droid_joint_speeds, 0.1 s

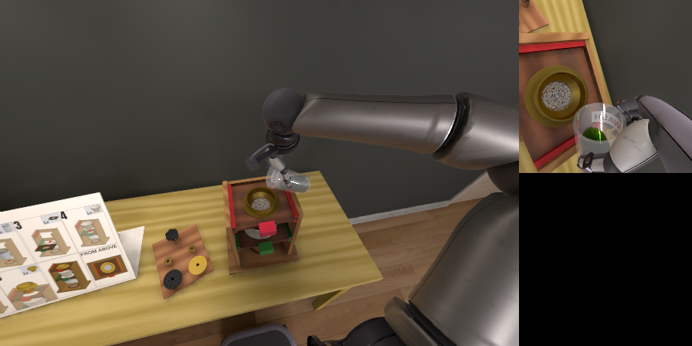R joints 148 43 52 114 -71 -79 38, 423 -135 359, -29 -32 -90, 91 20 -37, 48, tips 13 9 104, 18 69 105, 3 70 105, -11 66 102. Torso joints 805. Base. Head -11 46. Camera 130 -18 699, 68 -14 -72, -20 -98 0

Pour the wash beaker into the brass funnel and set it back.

[-0.04, -0.29, -0.06, -0.03, -0.06, -0.09, 0.07, 0.59, 0.000, 0.000, 0.000, 0.000, 0.000, 0.000, 0.000, 0.000, 0.000, 0.000, 0.000, 0.000, 0.000, 0.000, 0.000, 0.00, 0.00, 0.00]
